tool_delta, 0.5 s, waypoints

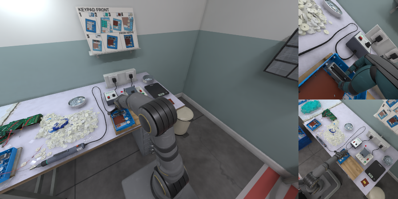R -217 547 483, -2 100 -1, -49 0 87, 9, tips 13 25 104, 13 54 105, 5 38 53. Base. Head -29 41. Camera 580, 0 65 76, 100 0 0

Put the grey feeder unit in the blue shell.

R500500501500500500504t500498500i500503500m500500501 B500500500
